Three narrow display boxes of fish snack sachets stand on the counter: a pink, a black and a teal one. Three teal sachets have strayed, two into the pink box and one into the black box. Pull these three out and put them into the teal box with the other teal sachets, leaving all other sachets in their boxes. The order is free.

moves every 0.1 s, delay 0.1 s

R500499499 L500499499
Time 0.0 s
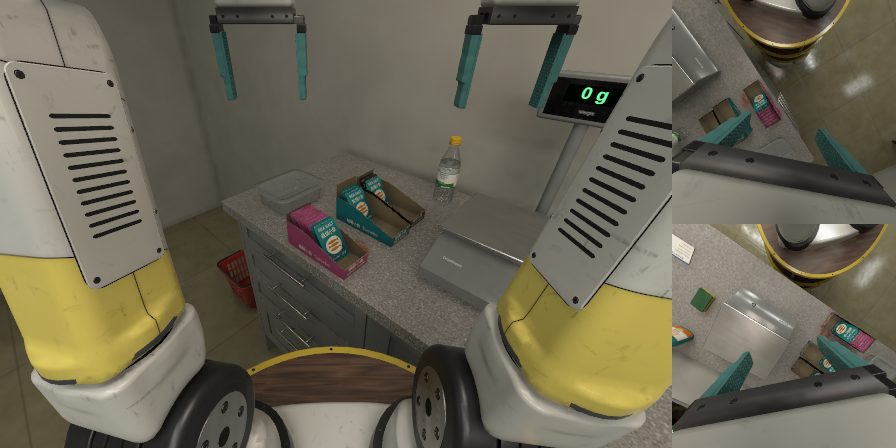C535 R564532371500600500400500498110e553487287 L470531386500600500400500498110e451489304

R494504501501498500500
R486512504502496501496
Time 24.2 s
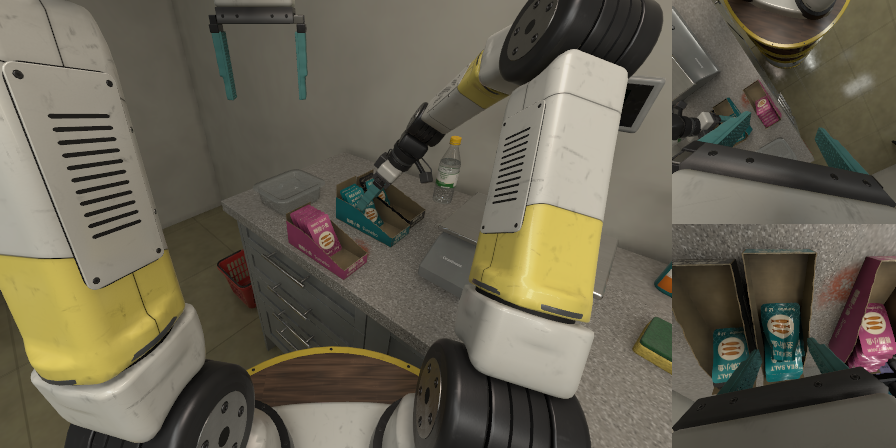C535 R523611433458587526447500415079e562508339 L470532386500600500400500498110e451488303

hold
R501490498500500500504
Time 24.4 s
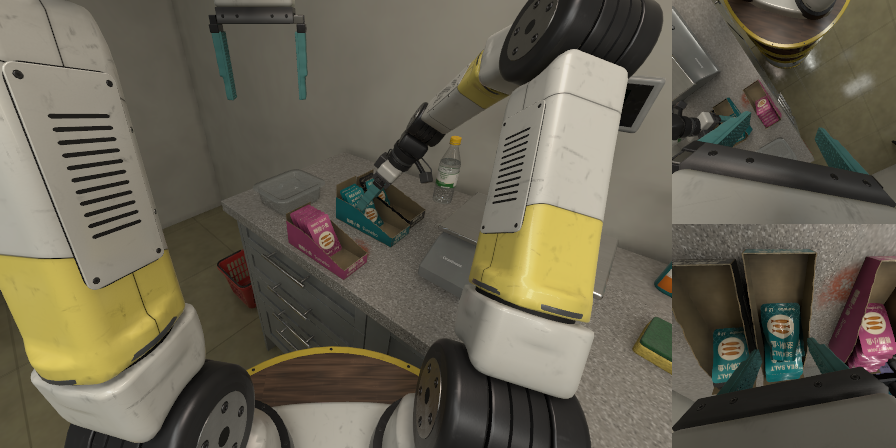C535 R522611433458587526447500415079e562508339 L470532386500600500400500498110e451488303

R503478498500500500509
R505467500500501499500
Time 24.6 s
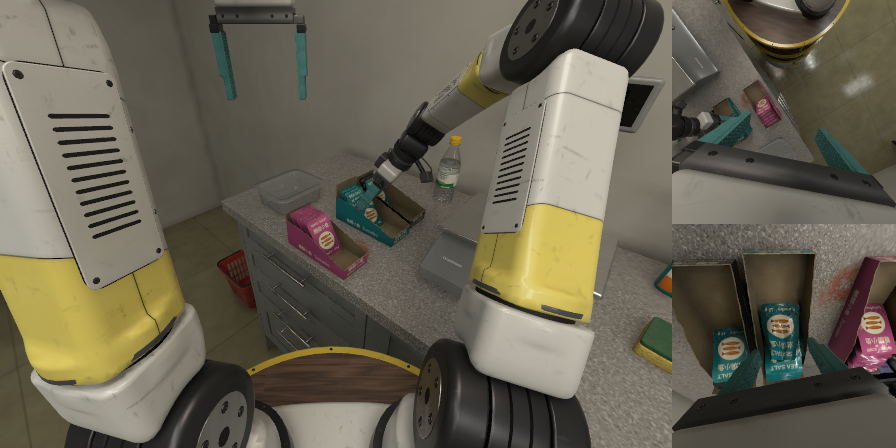C535 R518603432458587526447500415079e557502336 L466527384500600500400500498110e446484302

R507463506499503498500
R510473521496506496500
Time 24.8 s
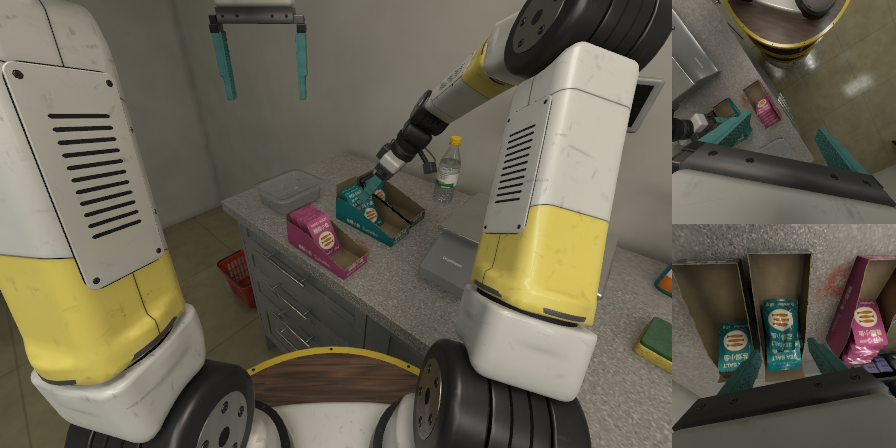C535 R524600434459587527446500416084e560504335 L470531386500600500400500498110e451488303

R514487536494509493500
R515495543494510492500
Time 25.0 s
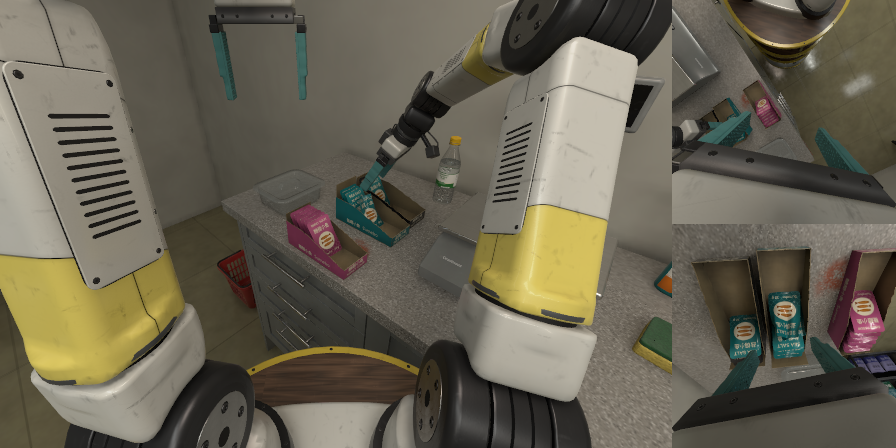C535 R527595440463590525441499419088e556508341 L470531386500600500400500498110e451489304

R514497541495510492500
R512498531496508494500
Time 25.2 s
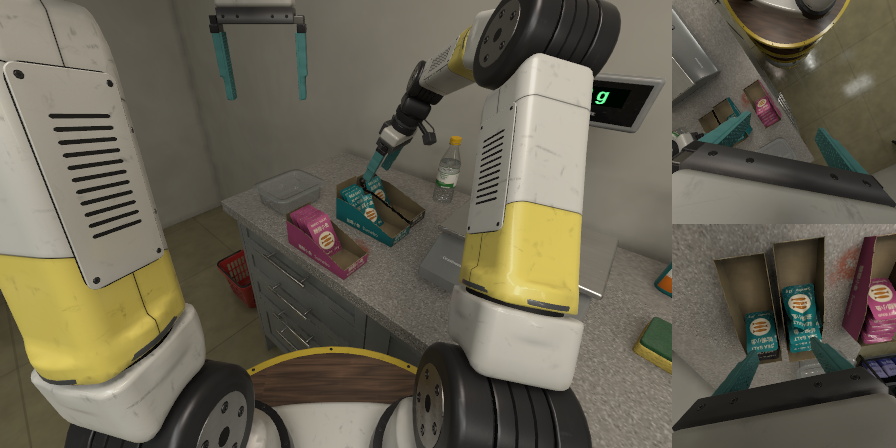C535 R531595450471593524435499424088e553514349 L470532386500600500400500498110e451488303

R508498521497505496500
R504498510499503497500
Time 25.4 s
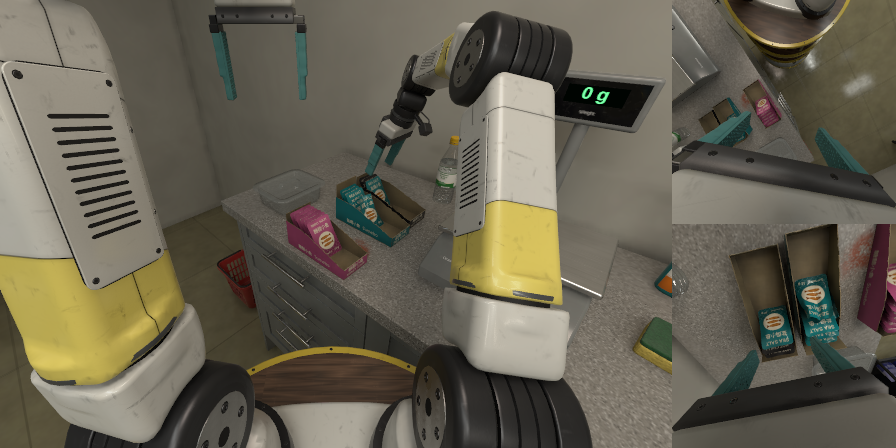C535 R528590454476595522431499427088e546514353 L466527384500600500400500498110e446484301

hold
R500499499
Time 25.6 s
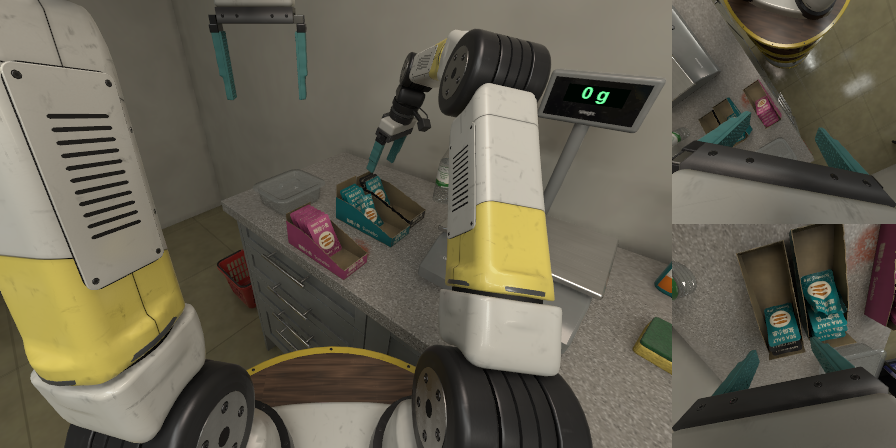C535 R529590456478595521430500429088e545515353 L466527384500600500400500498110e446484301

hold
R500502499
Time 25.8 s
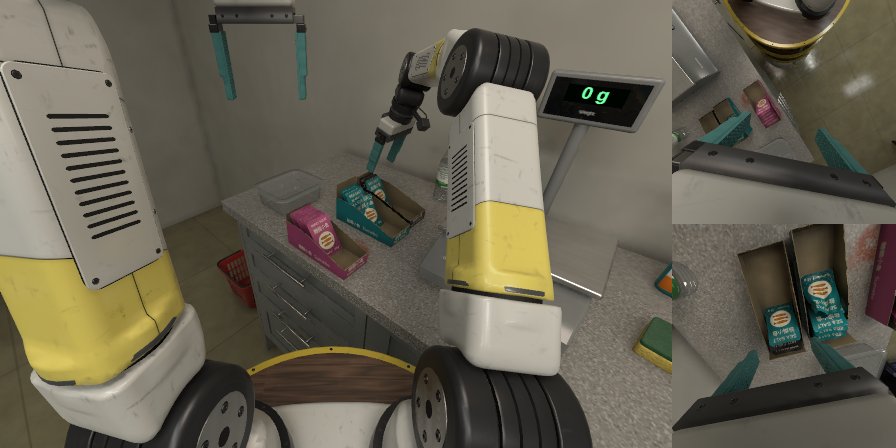C535 R529589456478595522430500429088e545515353 L466527384500600500400500498110e446484301

R497511501
R495521503500499500497
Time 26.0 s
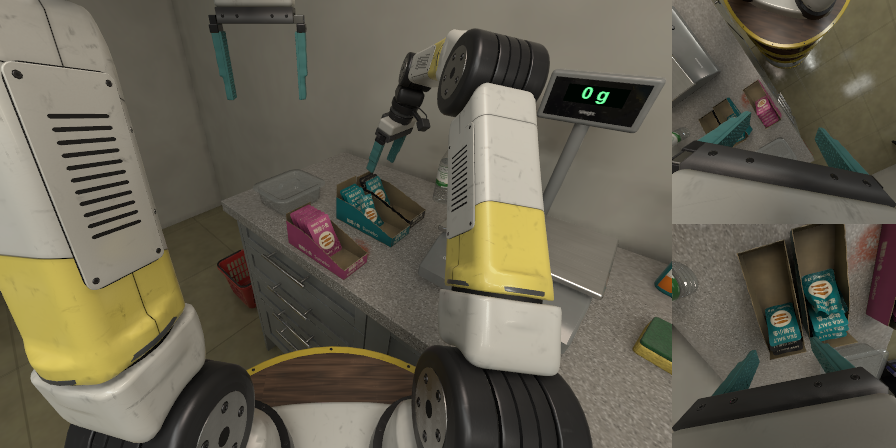C535 R529590456478595522430500429088e545516354 L466527384500600500400500498110e446484302

R494528504
R494529504
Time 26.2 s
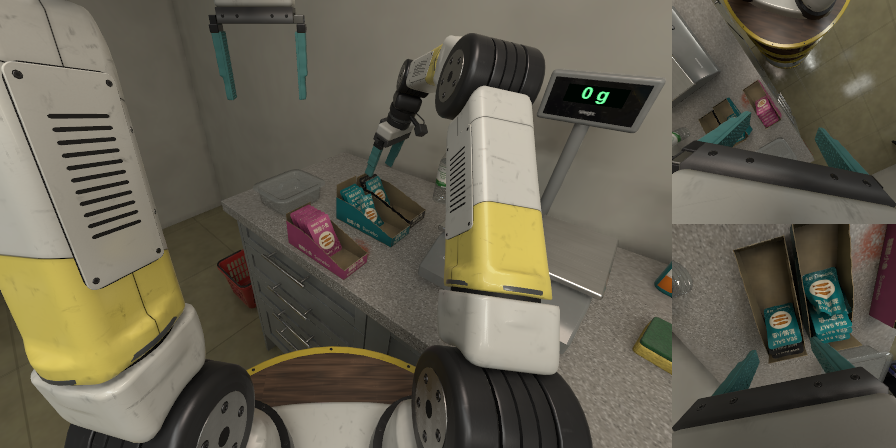C535 R527596458478595521431500428088e545518356 L466527384500600500400500498110e446484302

R496523503
R498515501
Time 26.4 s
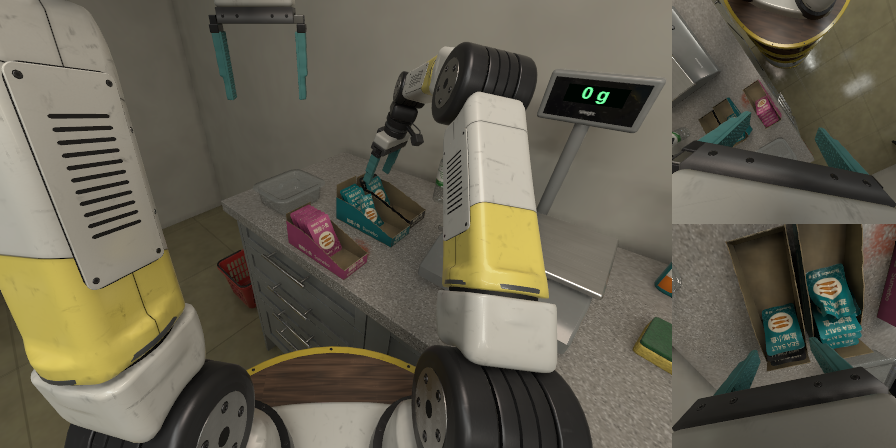C535 R526603459478595521431500428085e544520357 L466527384500600500400500498110e446484301

R499507499
hold
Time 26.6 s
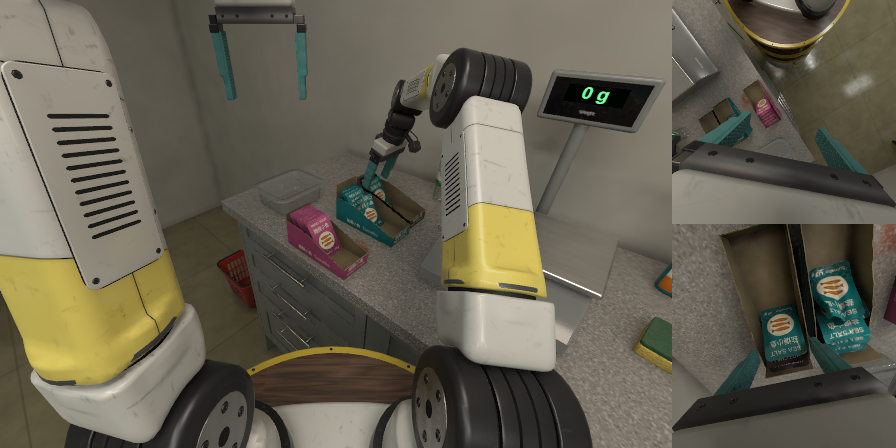C535 R526606459478595521431500428085e545521358 L466527384500600500400500498110e446484301

hold
R500498499500500500471
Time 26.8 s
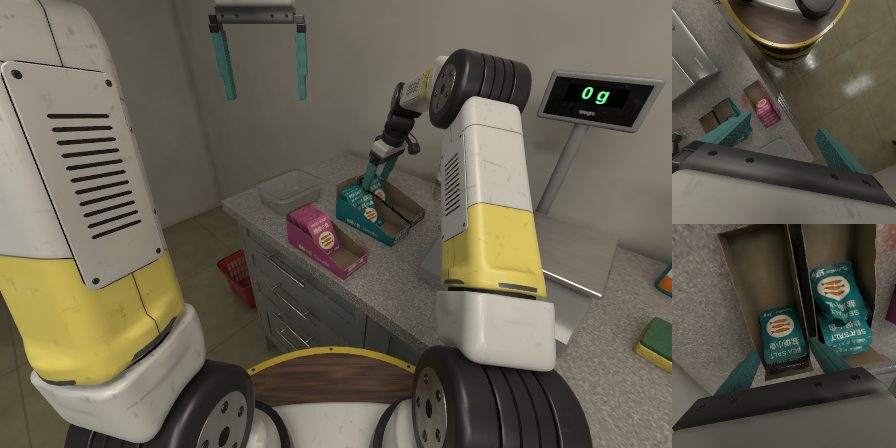C535 R526606459478595521431500428085e544521358 L466527384500600500400500498110e446484301

hold
hold
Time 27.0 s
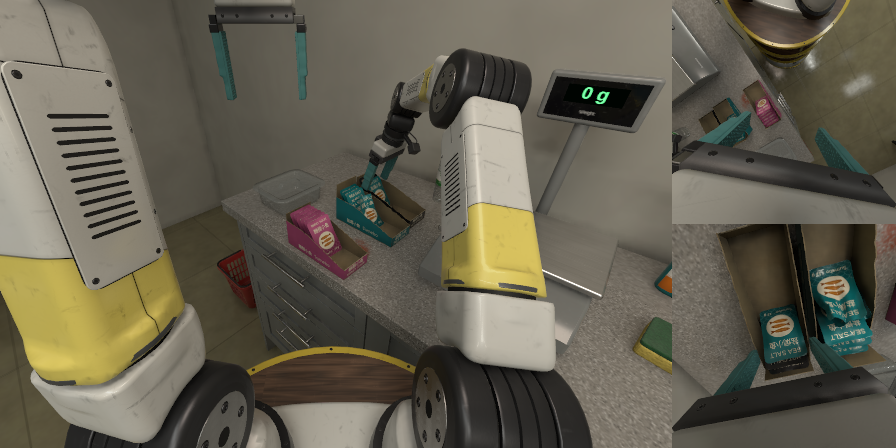C535 R526606459478595521431500428085e544521358 L466527384500600500400500498110e446484301

hold
hold
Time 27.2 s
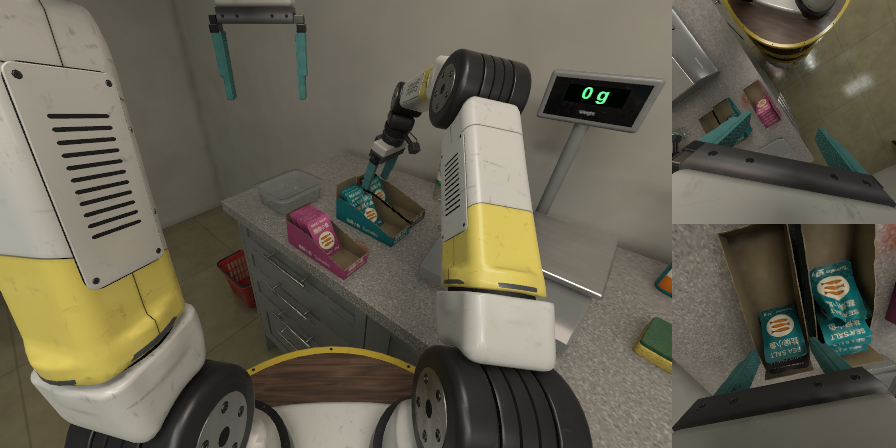C535 R526606459478595521431500428073e544521358 L466527384500600500400500498110e446484301

hold
hold
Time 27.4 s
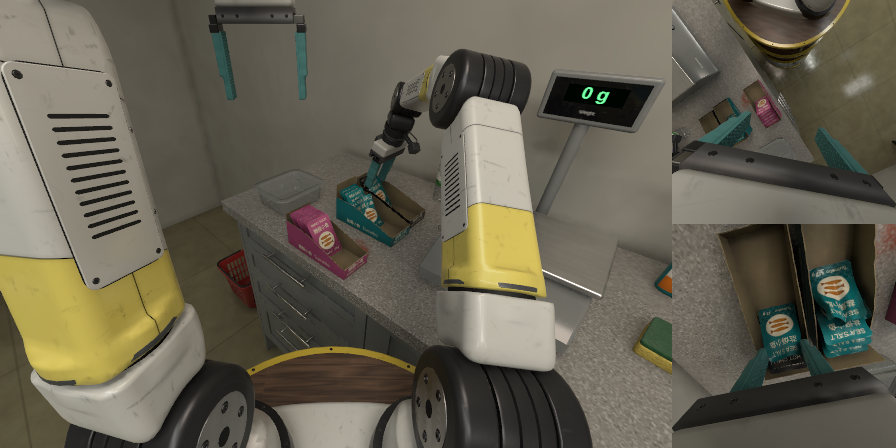C535 R526606459478595521431500428056e544521358 L466527384500600500400500498110e446484301

hold
R500499498500500500490
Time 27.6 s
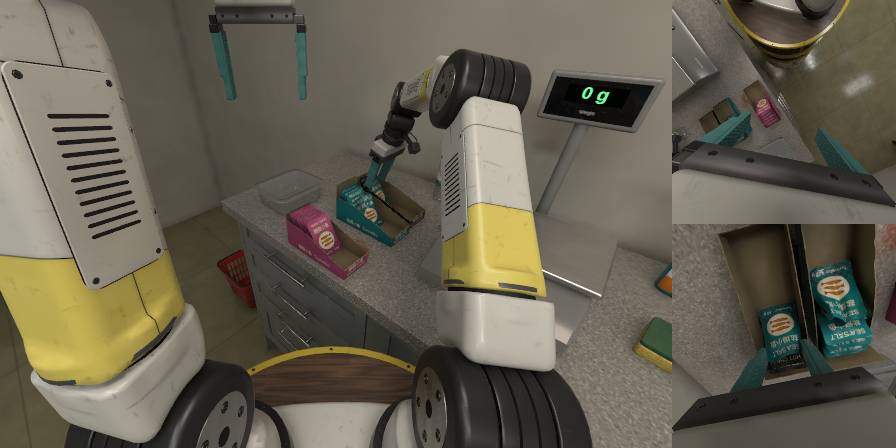C535 R526606459478595521431500428056e544521358 L466527384500600500400500498110e446484301

R503500497500500500490
R505501495500500500490
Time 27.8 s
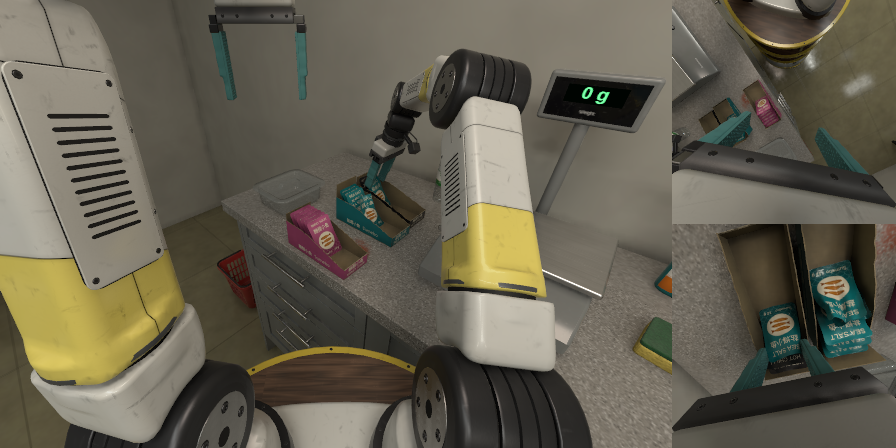C535 R526606459478595521431500428056e545520358 L466527384500600500400500498110e446484301

R507502494
R508503494
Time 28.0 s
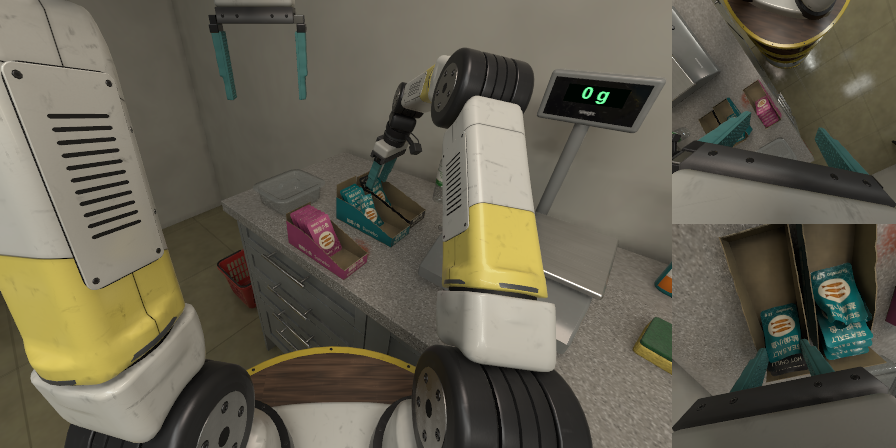C535 R528606458478595521431500428051e546520357 L466527384500600500400500498110e446484301

R508504494500500500490
R506504493500500500490
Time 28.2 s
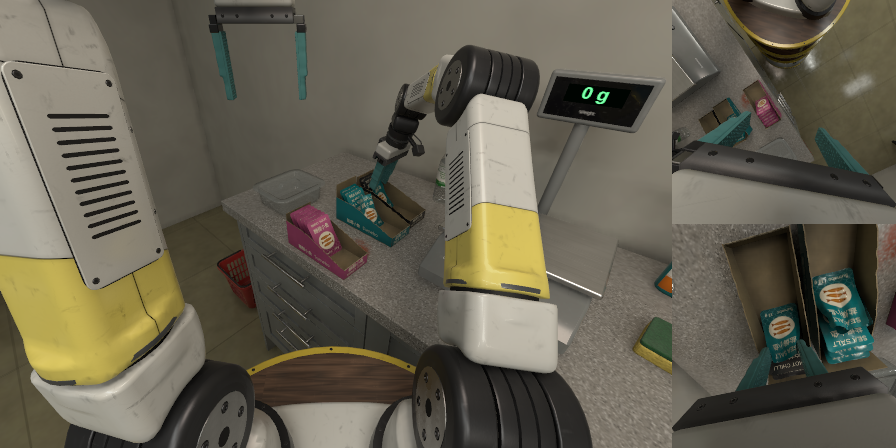C535 R529607457478595521431500428037e547519356 L466527384500600500400500498110e446484302

R504502495500500500490
R501499497500500500490
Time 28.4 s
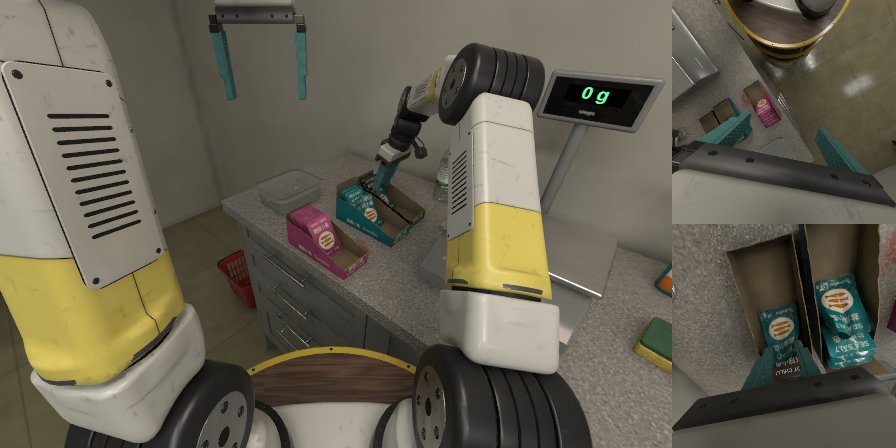C535 R531608456478595521431500428036e548519356 L466527384500600500400500498110e446484301

R500499498500500500490
R499499499
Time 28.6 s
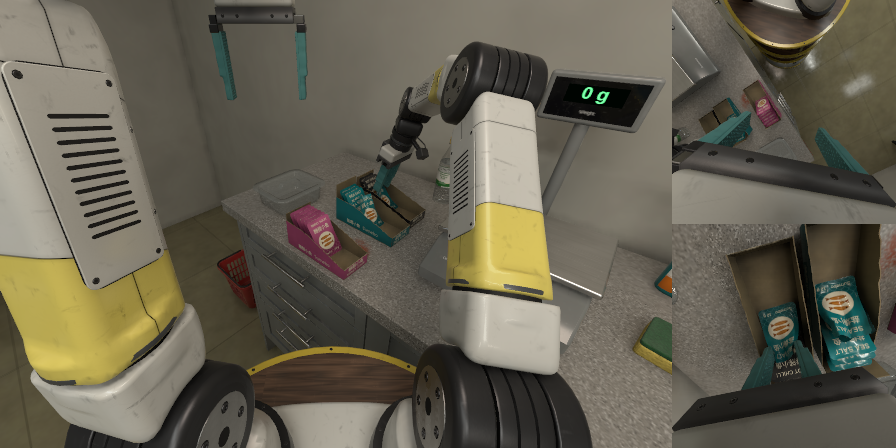C535 R531608455478595521431500428036e548518356 L466527384500600500400500498110e446484302

hold
R500499499500500500490
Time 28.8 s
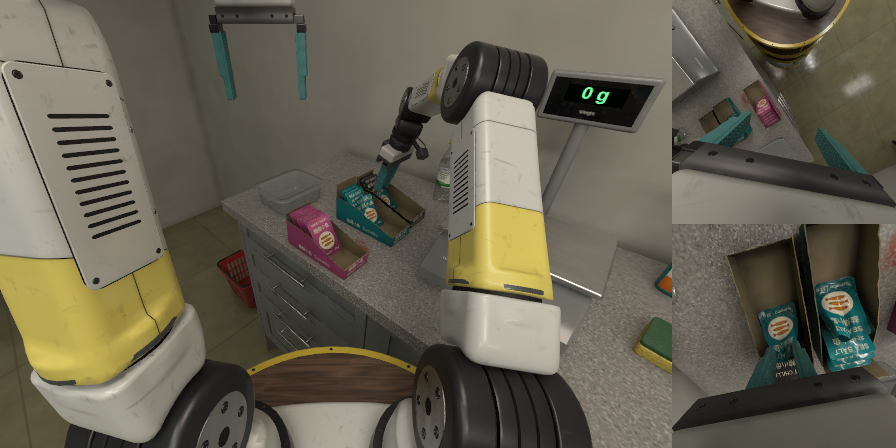C535 R531608455478595521431500428026e548519356 L466527384500600500400500498110e446484302

R500499499500500500490
R500499499500500500490
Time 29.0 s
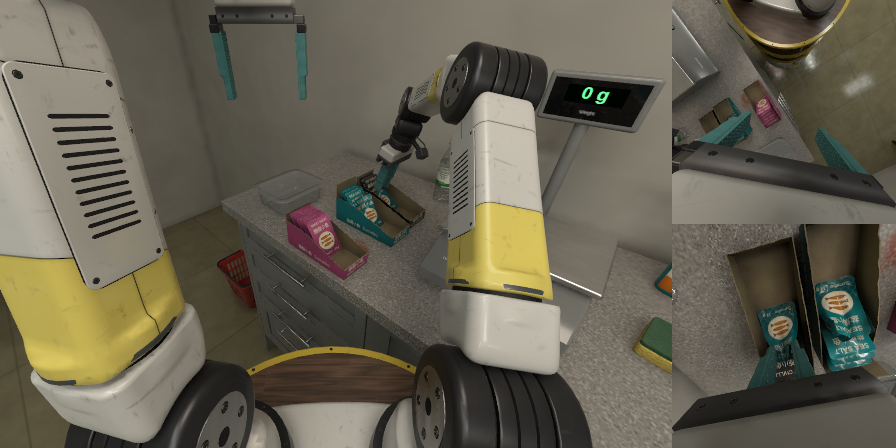C535 R531608455478595521431500428026e548519356 L466527384500600500400500498110e446484302

hold
R500499498501500500492
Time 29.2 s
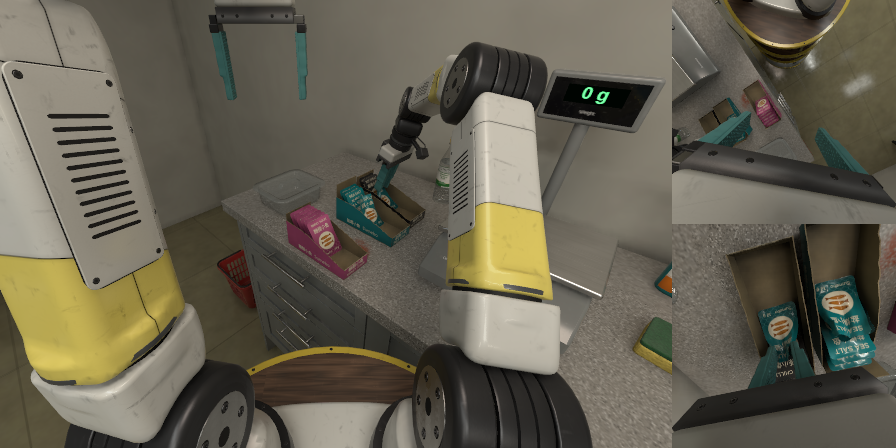C535 R531608456478595521431500428016e548519356 L466527384500600500400500498110e446484302

R500499498501500500492
R500499499500500500492
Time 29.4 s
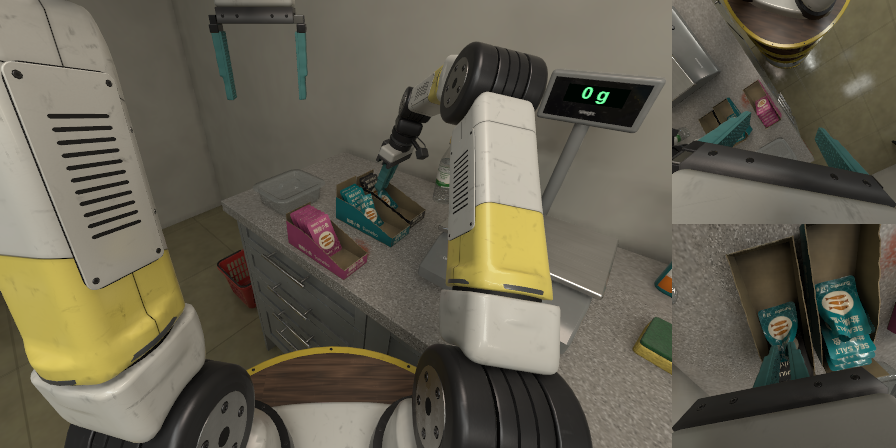C535 R531608455478595522431500428016e548518355 L466527384500600500400500498110e446484301

hold
hold
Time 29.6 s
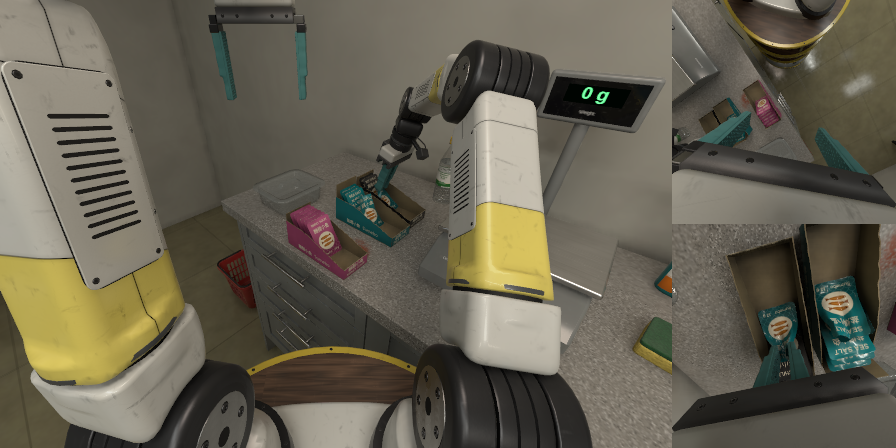C535 R531608456478595521431500428014e548518356 L466527384500600500400500498110e446484302

R499499498500500500495
hold
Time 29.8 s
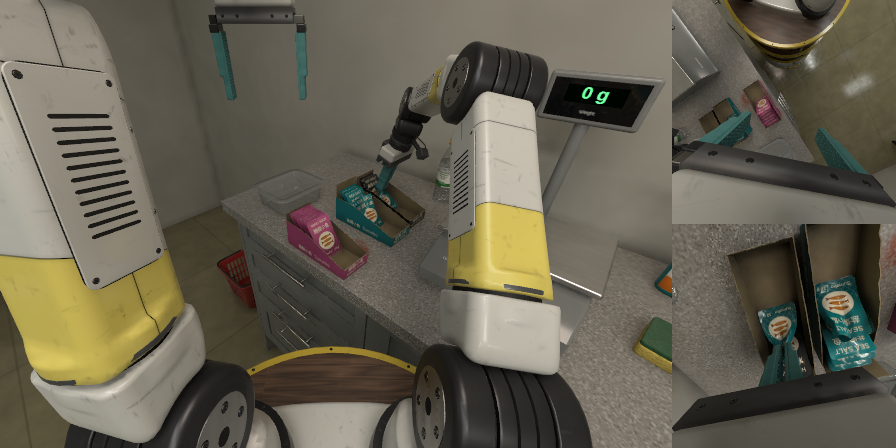C535 R531608455478595521431500428002e548518356 L466527384500600500400500498110e446484301

hold
hold
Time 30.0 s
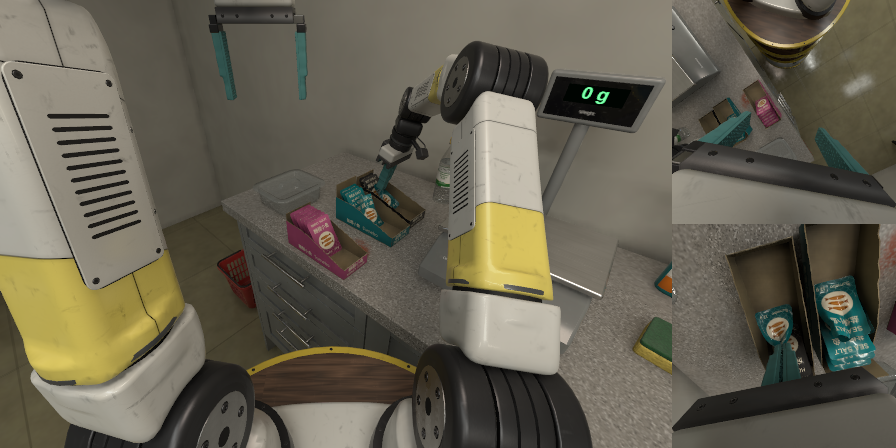C535 R531608455478595521431500428002e548518356 L466527384500600500400500498110e446484302

hold
hold
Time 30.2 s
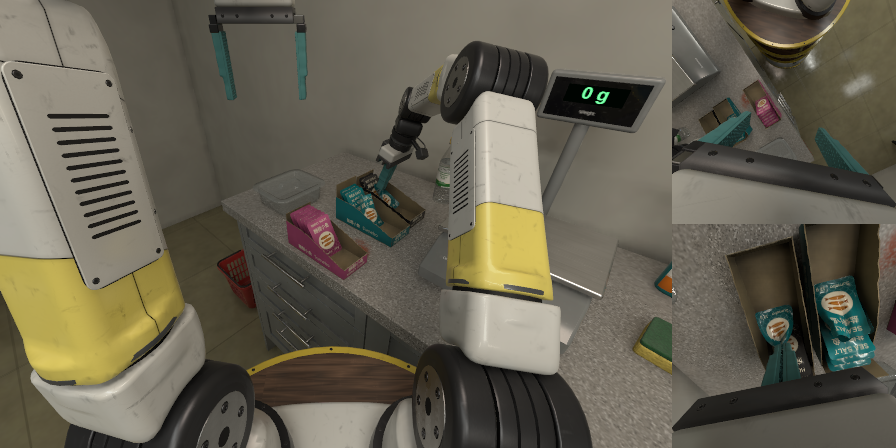C535 R531608455478595521431500428002e548518356 L466527384500600500400500498110e446484302

hold
hold
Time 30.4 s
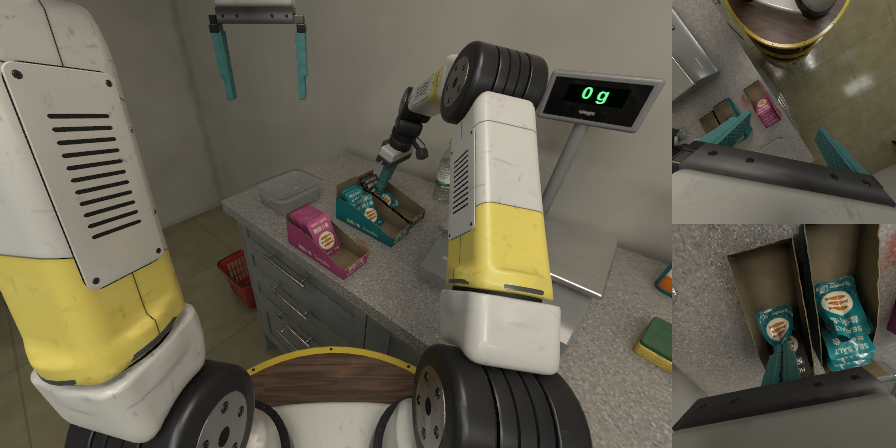C535 R531608455478595521431500428002e548518356 L466527384500600500400500498110e446484302

R501488498
R501475497e496494496
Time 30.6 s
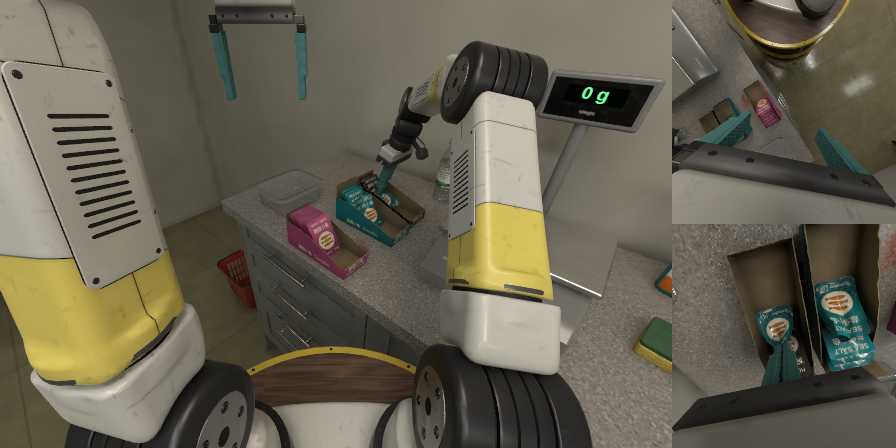C535 R531608455478595521431500428002e548518355 L466527384500600500400500498110e446484302

R501461495e495490493
R501453493
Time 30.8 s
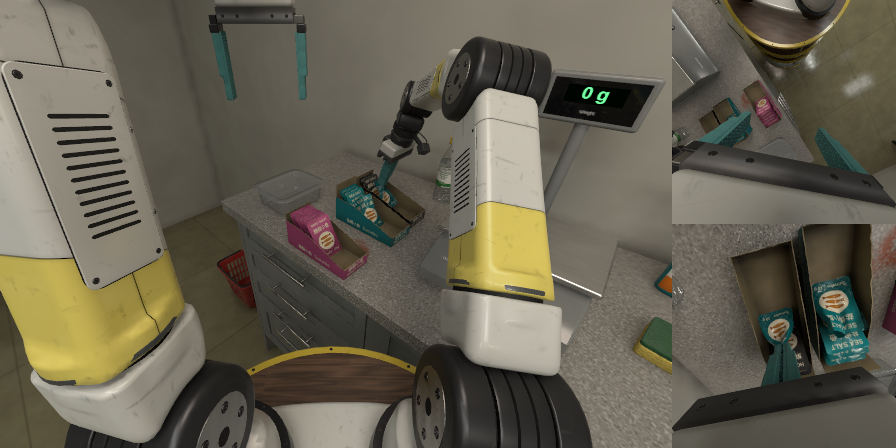C535 R531601455478595521431500428002e546515353 L466527384500600500400500498110e446484301

R503449490
R502452486501500501500
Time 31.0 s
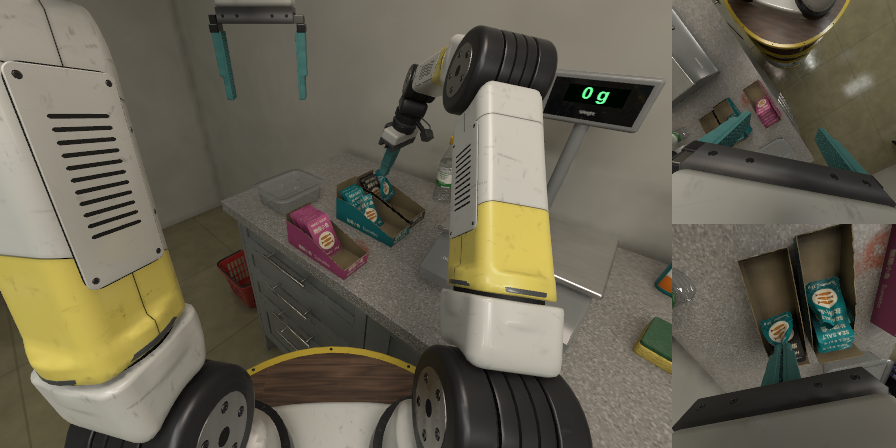C535 R531590453478595522431500428002e546512350 L466527384500600500400500498110e446484301

R497468472502500502500
R491485458502500503500
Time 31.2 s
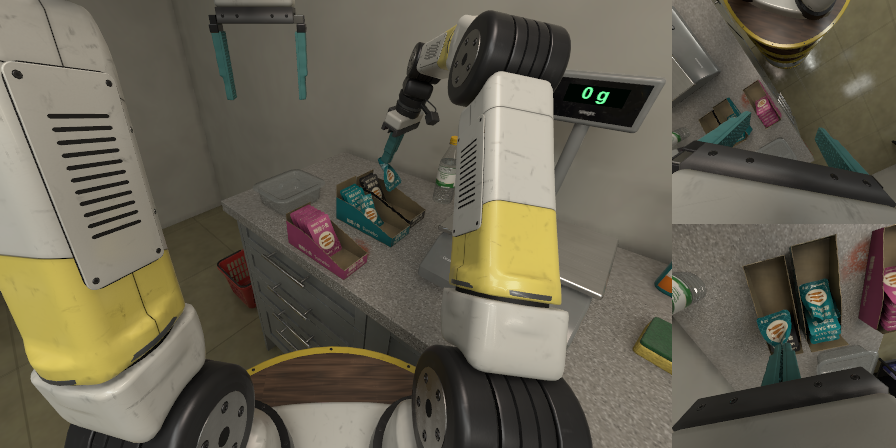C535 R532580450477595523431500428002e547506343 L466527384500600500400500498110e446484302

R487497452503500504500
R486502453503500504500
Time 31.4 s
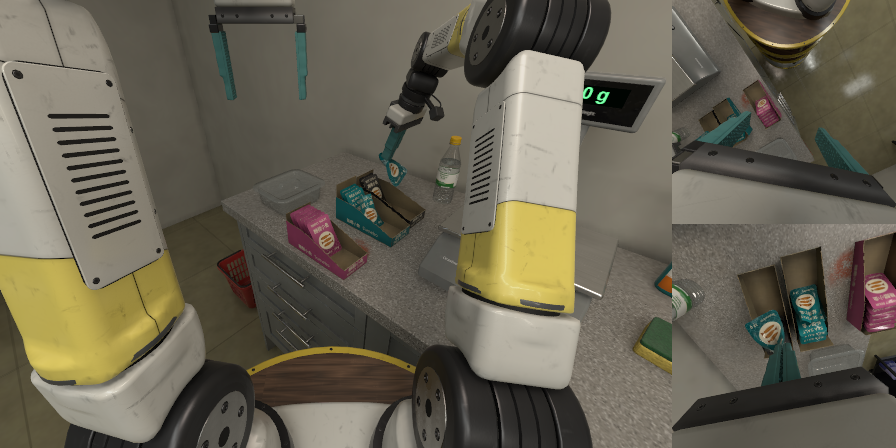C535 R529578440474593525431500428002e548498333 L466527384500600500400500498110e446484302

R489504461502500503500
R492503473502500502500
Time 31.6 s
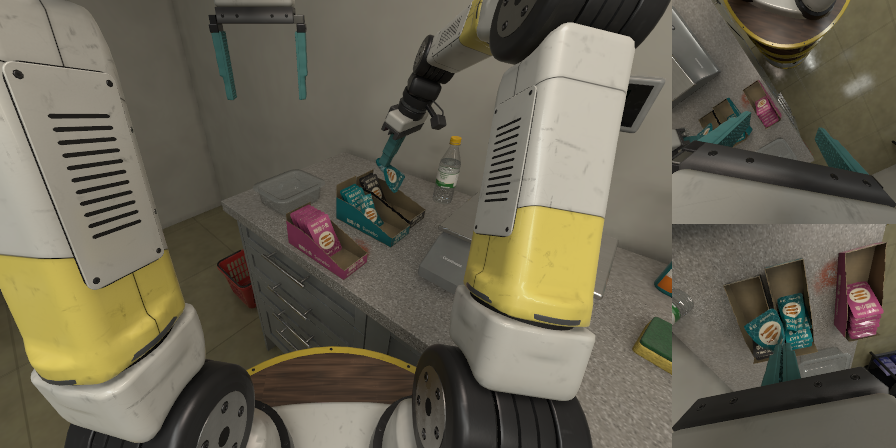C535 R531584432472592527430500428002e554498326 L470531386500600500400500498110e451489303

R495501486
R498500495
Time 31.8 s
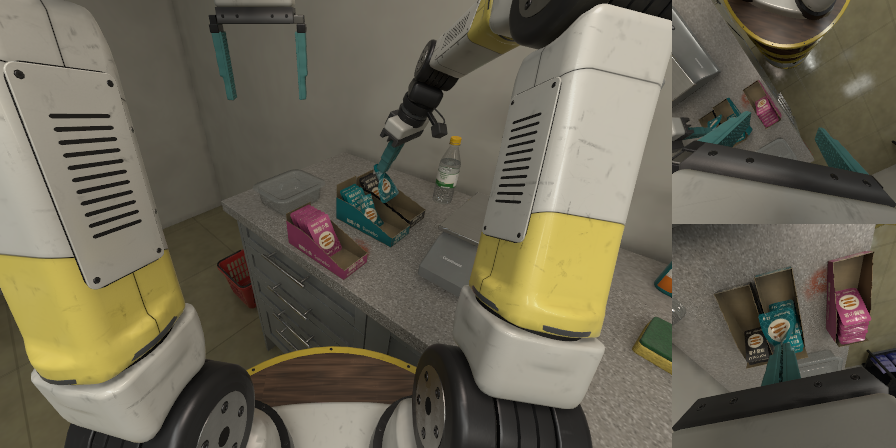C535 R530585427471591529430500428002e554496323 L470531386500600500400500498110e451489304

hold
hold
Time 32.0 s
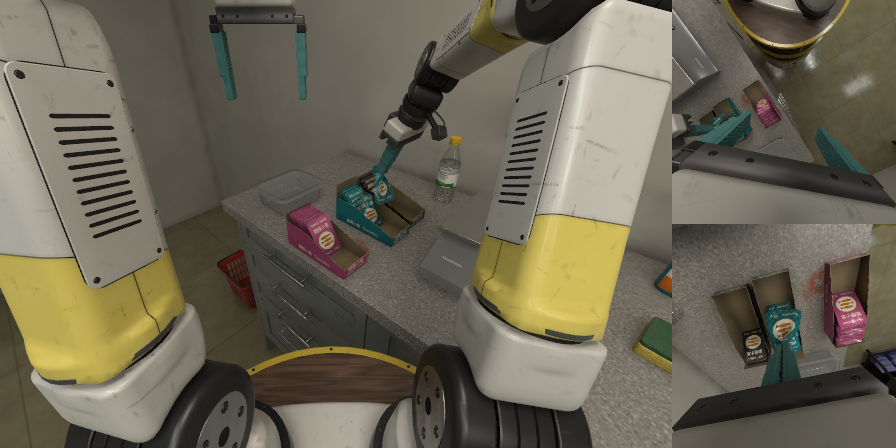C535 R529585427471591528430500428002e554496323 L470532386500600500400500498110e451489304

hold
hold
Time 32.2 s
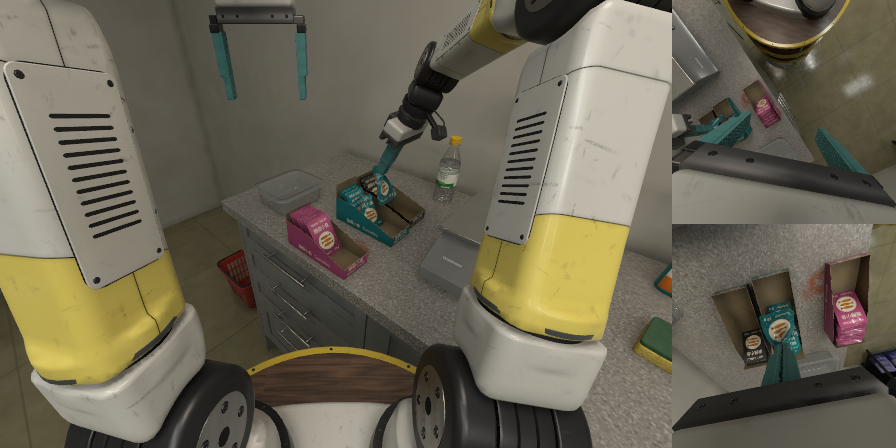C535 R529585427471591528430500428002e554496323 L470532386500600500400500498110e451489303

hold
hold
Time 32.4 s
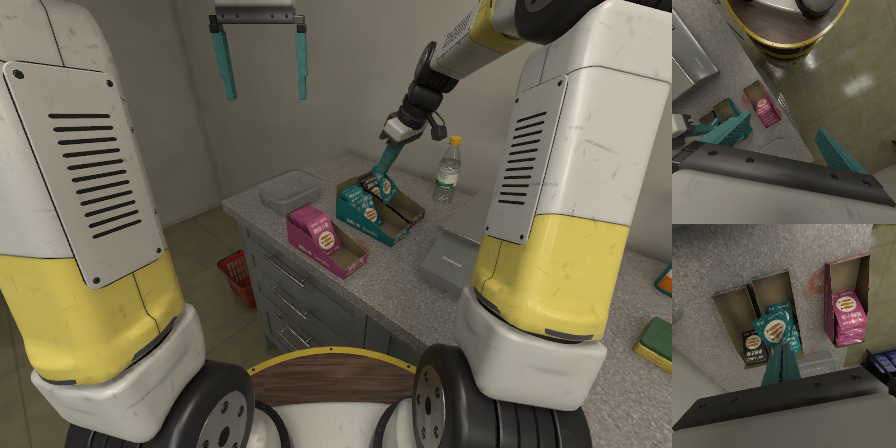C535 R529585427471591528430500428002e554496323 L470532386500600500400500498110e451489303

hold
hold
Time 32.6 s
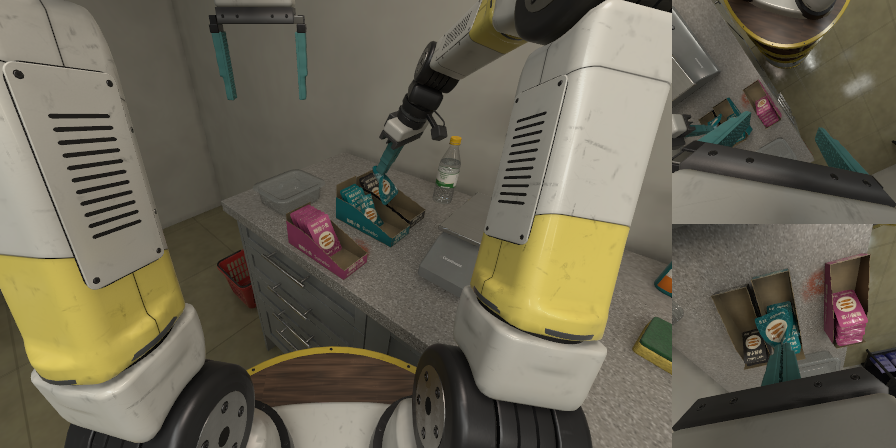C535 R529585427471591528430500428002e554496323 L470532386500600500400500498110e451489303

hold
hold
